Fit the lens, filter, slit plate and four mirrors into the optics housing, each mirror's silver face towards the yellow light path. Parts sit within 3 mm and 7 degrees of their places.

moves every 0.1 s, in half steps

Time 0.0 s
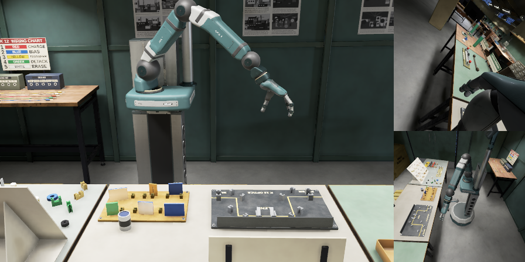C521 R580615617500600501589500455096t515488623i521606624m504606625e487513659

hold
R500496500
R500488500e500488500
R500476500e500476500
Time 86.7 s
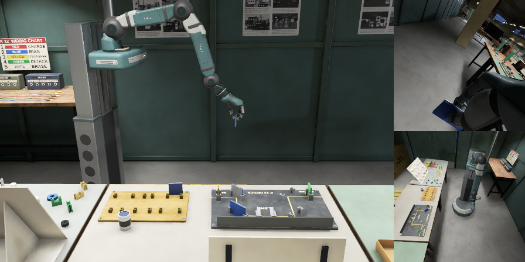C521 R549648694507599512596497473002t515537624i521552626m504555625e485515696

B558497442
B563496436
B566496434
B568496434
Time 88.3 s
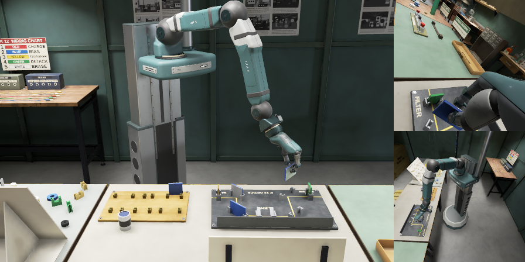C521 R583649552512599506562497422002t515537624i521552626m504555625e532516591

hold
hold
hold
hold
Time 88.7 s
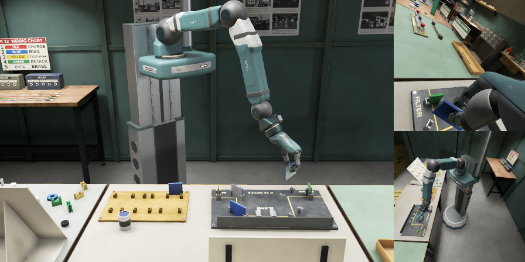C521 R583648552512599506562497422002t515537624i521552626m504555625e532516591

R500498500
hold
hold
Rt500509497i500494498
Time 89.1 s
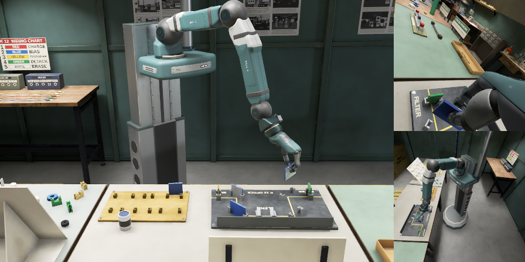C521 R583648552512599506562497422002t515537624i521552626m504555625e532515591

hold
R497504498500502500500
R490512489499504497500
R486526484499504497500
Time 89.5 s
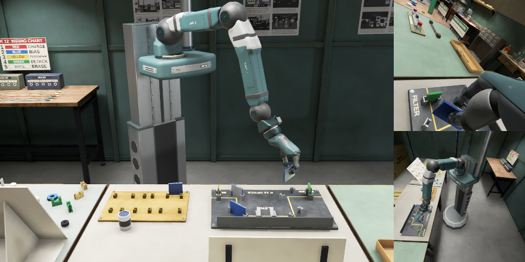C521 R582650550513599505560496420002t515537624i522552626m504555625e531517590

R490544489
R495548497500502500500
R498536499
R498522499
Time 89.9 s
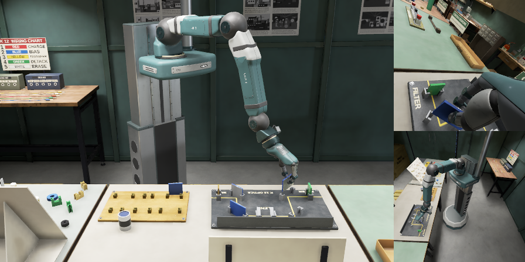C521 R581659549513599505559496420002t515537624i522552626m504555625e532525589

hold
hold
hold
R500502500499502497500
R500506500500506496500
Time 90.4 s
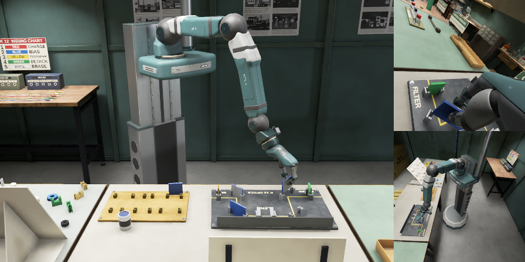C521 R581660549514599505559496419002t515537624i522552626m504555625e532527588

R500510500502504497500
R500510500
R497512501
R497512498
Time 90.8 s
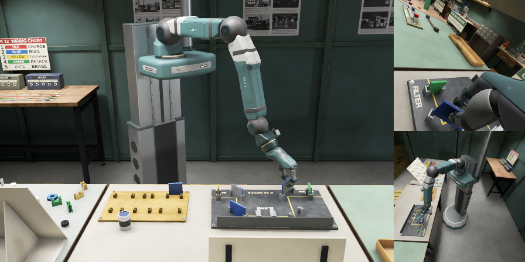C521 R581662549516599506557495418002t515537624i522552626m504555625e532529588

R497510498
R500508500t502509497
R503512502
R506516506
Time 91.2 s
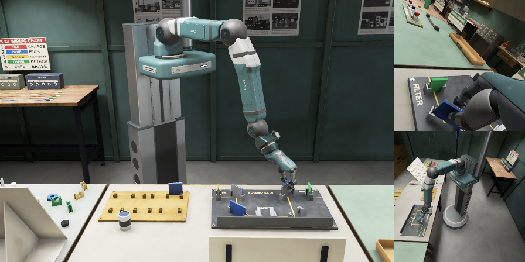C521 R581665549516599506557495418002t515537624i522552626m504555625e532532588

R504516505
R502514501
R500510500
hold
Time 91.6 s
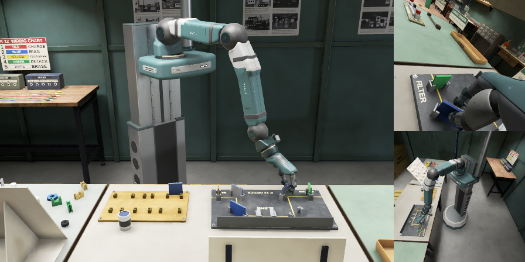C521 R581668550516599506558495418002t515537624i522552626m504555625e532535588

hold
Rt501507498i499495498m500499499
Rt500502500i500498500m500499500
Rt500499500i500501500m500501500
Rt500497500i500503500m500503500
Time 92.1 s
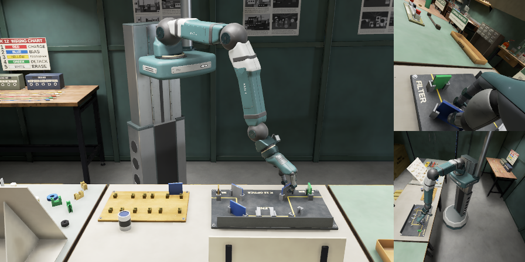C521 R581668550516599506558495418004t515535625i522553626m504555625e532535588

Rt500495500i500508501m500505500
R500500500t500491499i500513499m500508500
Rt500496500i499509499
hold
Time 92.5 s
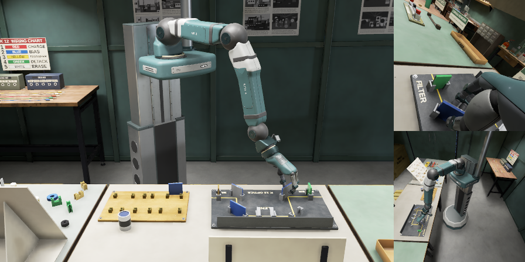C521 R581668550516599506558495418020t515528624i522564625m504563625e532535588

hold
hold
R500486500t500489500i500511500m500512501
R500468500t500476500i500523500m500522501
